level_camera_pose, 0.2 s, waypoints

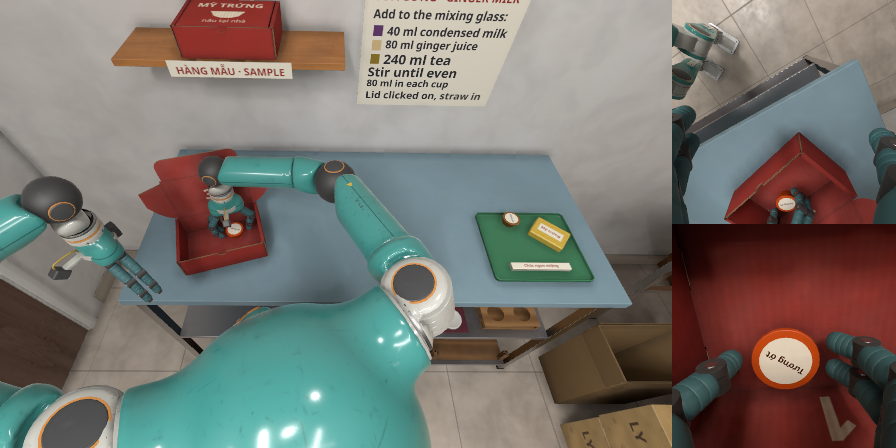R -282 803 575, -1 100 0, -96 -1 -29, 64, tips 0 -41 146, 12 40 147, -12 40 147. L -421 628 329, 1 100 -1, -84 1 55, 126, tips 0 75 146, 12 -74 146, -12 -74 147. Base. Camera 833, 2 80 60, 100 -2 0
R430701394499600500404499471064t500500500i500500500m500500500 L395657332501600499416501555126t500500500i500500500m500500500 B500500500

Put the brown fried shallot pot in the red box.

R430692393499600500404499471071t500496500i500504500m500504500 Lm500500499
